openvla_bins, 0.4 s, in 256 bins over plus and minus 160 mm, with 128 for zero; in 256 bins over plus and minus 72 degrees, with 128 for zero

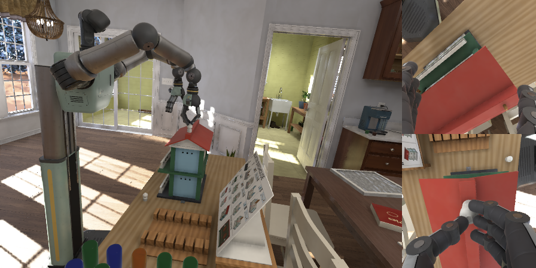R -57 -64 1166, -9 96 27, -99 -11 9, 5, tips 0 -10 143, 23 9 146, 0 13 146, -23 8 146. L -149 -163 1455, -2 97 25, 76 -14 63, 126, tips 0 76 145, 23 -74 147, 0 -74 147, -23 -74 147. Base. Camera 709, 9 -96 -27

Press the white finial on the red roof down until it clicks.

129 97 102 133 126 128 158 128 86 133 128 164 132 128 163 131 128 166 132 91 168 108 127 156 134 231 128 120 128 128 136 128 128 136 128 128 136 127 128 128 128
